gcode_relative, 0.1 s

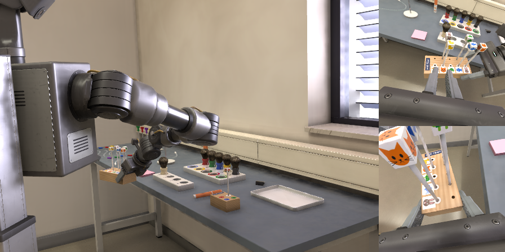R 618 -33 73, 35 67 -66, 88 -47 0, 70. L 603 87 159, 64 -52 -57, -63 -77 0, 17. Camera -829 -696 478, 96 26 -13, 25 -97 -5

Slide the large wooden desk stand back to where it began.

T1 G91 G1 X0.0 Y0.0 Z0.0 A0.0 B0.0 C0.0 S60.0
T2 G91 G1 X2.7 Y-7.7 Z0.4 A-0.3 B0.1 C2.9 S17.2
